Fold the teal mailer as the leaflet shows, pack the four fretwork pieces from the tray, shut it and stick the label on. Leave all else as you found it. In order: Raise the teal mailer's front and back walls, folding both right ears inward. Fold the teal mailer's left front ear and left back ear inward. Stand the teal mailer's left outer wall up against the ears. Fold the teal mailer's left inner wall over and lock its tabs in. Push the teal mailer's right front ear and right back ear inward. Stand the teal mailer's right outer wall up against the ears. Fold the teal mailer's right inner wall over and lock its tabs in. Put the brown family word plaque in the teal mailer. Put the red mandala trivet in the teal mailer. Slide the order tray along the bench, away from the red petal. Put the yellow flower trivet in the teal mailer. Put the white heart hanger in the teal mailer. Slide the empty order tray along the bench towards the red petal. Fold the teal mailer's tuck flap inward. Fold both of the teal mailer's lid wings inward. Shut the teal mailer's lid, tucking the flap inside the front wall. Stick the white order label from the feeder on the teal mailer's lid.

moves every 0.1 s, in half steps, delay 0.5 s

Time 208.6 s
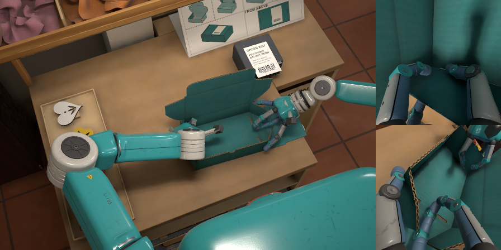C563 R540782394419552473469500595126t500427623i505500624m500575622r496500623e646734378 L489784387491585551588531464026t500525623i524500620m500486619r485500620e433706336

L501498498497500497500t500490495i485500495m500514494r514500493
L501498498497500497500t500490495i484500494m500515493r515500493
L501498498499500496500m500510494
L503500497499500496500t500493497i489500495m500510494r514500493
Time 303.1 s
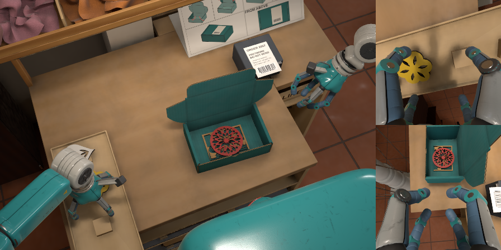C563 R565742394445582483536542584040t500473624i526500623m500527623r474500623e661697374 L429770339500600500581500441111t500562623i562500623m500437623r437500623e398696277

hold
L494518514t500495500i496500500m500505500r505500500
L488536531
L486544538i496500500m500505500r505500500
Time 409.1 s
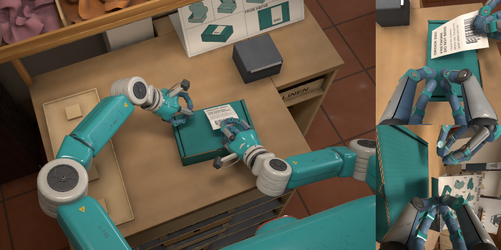C563 R516756381454536581556441558000t500494623i507500623m500507623r493500623e605762358 L491760393562577516570454445013t500513623i514500623m500487623r487500623e432700320

R501530503i489498494 L531502509
R503526499i489498494 L535502508
R502520494i489498494 L533500507
R501518490i490498494m501491495 L533500509
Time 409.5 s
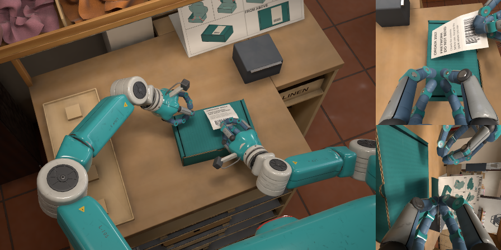C563 R516756381454536581556441558000t500494623i507500623m500507623r493500623e606762357 L491760393562577516570454445013t500513623i514500623m500487623r487500623e432700320

R502518488i490498494m501491495e506504496 L537506511
R501518490i490498495 L545516509
R502512494i490498495 L549524511
Ri490498495 L549526511
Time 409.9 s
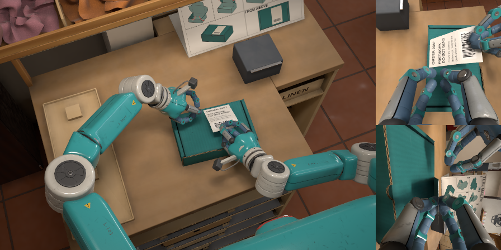C563 R516762382454536581556441558000t500494623i507500623m500507623r493500623e608764355 L498761395562577516570454445013t500513623i514500623m500487623r487500623e436701323

Rt500511494i489498494 L538522507
Ri489498494m501491496 L518518502
Ri489498494m501491496 L504516501
Ri489498494m501491495 L501516498
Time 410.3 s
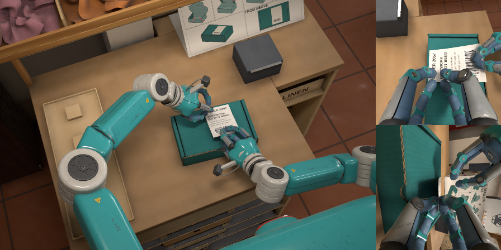C563 R516766380454536581556441558000t500494623i507500623m500507623r493500623e609765354 L506764398562577516570454445013t500513623i514500623m500487623r487500623e443704327

Ri489498494m501491495 L501514498
Ri489498494m501491495 L501510498
Ri489498494m501491495 L499510497
Ri489498494m501491495 L499512497m500498501
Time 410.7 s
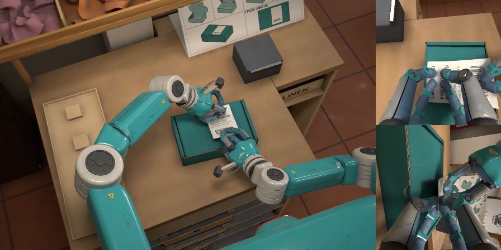C563 R516767380454536581556441558000t500494623i507500623m500507623r493500623e609765354 L513769399562577516570454445013t500513623i514500623m500487623r487500623e447707329

Ri489498494m501491495 L501514498m500496502
R501498498i490498494m501491495 Lr496500502
Rt500511493i489498494m501491495r512500493 Lm500493503r494500503
Rt500512492i487498493m501489494r514500492 Lm500492504
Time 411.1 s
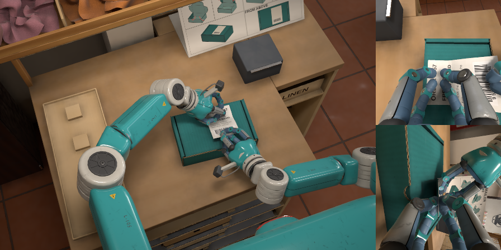C563 R516767380454536581556441558000t500494623i507500623m500507623r493500623e609765354 L513771400562576516570454445012t500513623i514500623m500488622r488500622e447709329

Rt500511493i489498494m501491495r512500493 Lm500491504r493500504
R501496498t500506497i494499497m501495498r506500497 Lm500490504r492500504
R501492498t500500501i500500499m500499500r501500500 Lm500489505r491500505
R501490498t500498500i502500500m500501500r498500500 Lm500488505r490500505
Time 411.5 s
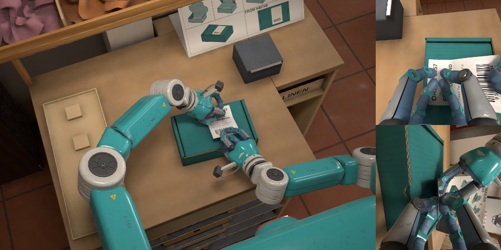C563 R516767380454536581556441558000t500494623i507500623m500507623r493500623e609765354 L513772400562576516570455445009t500513623i514500623m500491621r490500621e448709329

R501492498t500497500i503500500m500503500r497500500 Lm500487505r489500505
R501492498t500496499i503500499m500504499r496500499 Lr488500505
R501490496t500491500i508500500m500508500r491500500 Lm500486505r487500505
R501490492t500489500i507500500m500507500r489500500 L501512496m500485506r486500505
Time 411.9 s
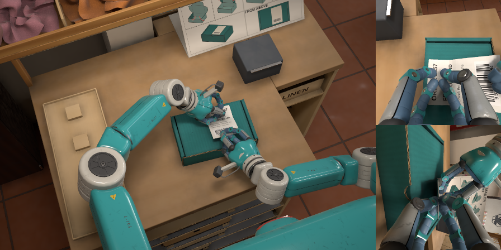C563 R516766380454536581556441558001t500494623i508500623m500508624r493500623e609765354 L513772400562576516570455445009t500513623i514500623m500491621r490500621e448709329

R503492486t500488501r488500501 Lm500485506
R505492480t500487502i502500500r487500502 Lr487500504
R505492480t500487503r486500503 Lm500487504r489500504
R503490480t500488503r486500504
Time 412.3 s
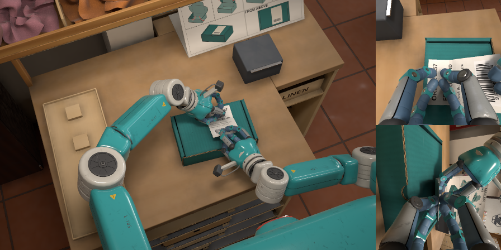C563 R516765380455536581556441558007t500491622i512500623m500512623r491500622e608765354 L513772400563576516570454445011t500513623i514500623m500489622r489500622e448709329

R506494483t500501500i496500498m500495498r501500500 Lm500487504
R506494483t500512497i488500495m500487494r517500494
R507494481t500520492i479500488m500478487r530500485
R505492480t500520489i476500484m500476483r536500478
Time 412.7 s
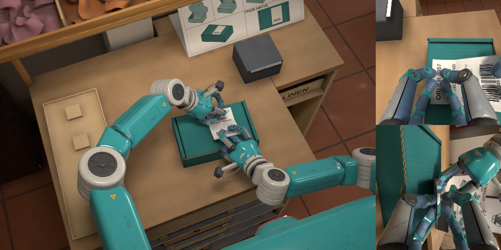C563 R517765378454536581556441558022t500481622i517500623m500517623r482500622e608766353 L513771400563576516570454445013t500513623i514500623m500488623r487500623e448709329

Rt500514493i487500492m500487492r527500485 Lm500489504r490500504
R502496494t500505498i492500496m500493497r512500494 Lm500489504r491500504
Rt500497502i498500499m500499500r501500499
Rt500496502i500500501m500500501r499499500
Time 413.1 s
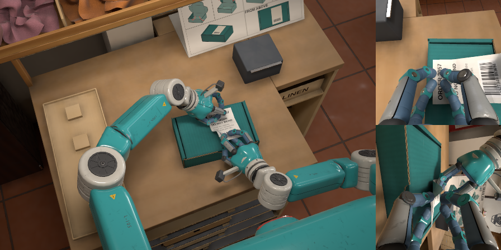C563 R518764375454536581556441558008t500485622i507500619m500506618r479500624e608767352 L513771400563576516570454445013t500513623i514500623m500487623r487500623e448709329

R499498502t500499501i499500500m500499500e500496506 Lr490500504
R499500504t500502499i499500499m500499499r501500499
R500500506t500500499i500500499m500500499r499500500
R500500506t500498499i502500499m500502499r498500500 Lm500488505r489500504
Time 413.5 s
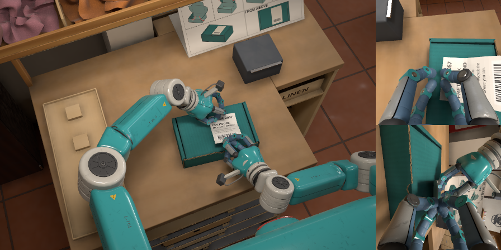C563 R518763374454536581556441558001t500492619i507500619m500506619r490500620e608767352 L513771400563576516570454445013t500513623i514500623m500487623r487500623e448709330

R498500506i502500499m500502499r497500500
R499500504t500498500
Rt500497501i501500500m500501500r496500501
Lm500487504r488500504
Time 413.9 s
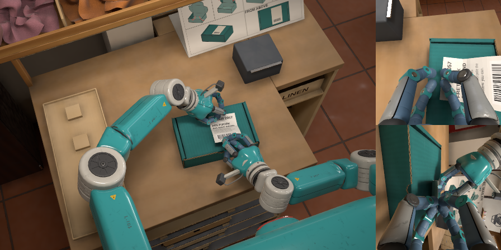C563 R518763374454536581556441558003t500491619i508500620m500507619r489500620e608766353 L513771400563576517570454445013t500513623i514500623m500487623r487500623e448709329

Rt500497501r496500501
R499498502t500497501r495500501
Rt500497502r495500502
Rt500497502
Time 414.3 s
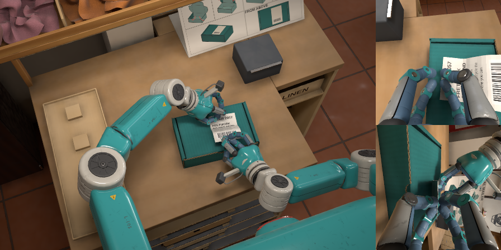C563 R518764375454536581556441558005t500490618i510500619m500509618r489500619e608766353 L513771400563576517570455445013t500513623i514500623m500487623r487500623e447709329

Rt500497502r499500501 Lm500486504r487500504
Rt500499500r501500500
Rt500501499r502500499
Lm500486505
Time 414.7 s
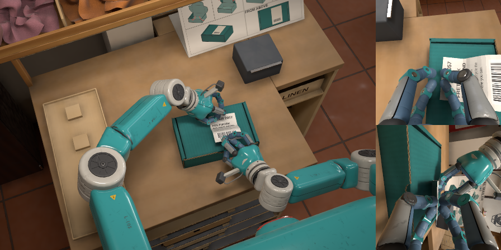C563 R518764375454536581556441558007t500489618i510500619m500509619r486500620e608766353 L513771400563576517570455445013t500513623i514500623m500487623r487500623e447709329

hold
hold
Ri501500500m500501500 Lr486500505
R500500500510498495500t500492502i509500502m500510502r493500501
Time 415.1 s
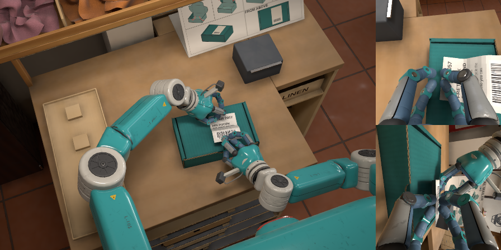C563 R518764375454536581556441558009t500487619i510500619m500509619r485500621e608766353 L513771400563576517570455445013t500513623i514500623m500487623r487500623e448709329

R500500500522494491500t500490503i511500503m500513503r492500502 Lm500485505
R498498499527494490500t500488504i511500503m500512503r492500502
R498498499525494490500t500490504m500508503r495500502
R498498499525494488500t500492503i505500502r497500501e501488515 Lr486500505
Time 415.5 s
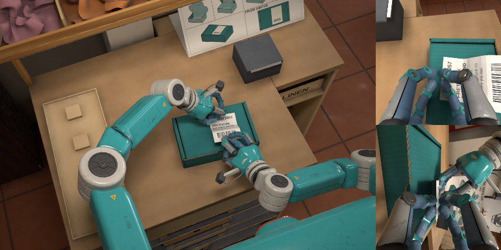C563 R518764375454536582556440557009t500487619i511500619m500510619r485500620e608766353 L513771400563576517570455445013t500513623i514500623m500487623r487500623e448709329

R499500502525496488500t500494502
R499500502517498493500
R499498502509500499500t500502499m500501500 Lm500485505r485500505
Rt500504499r499500500
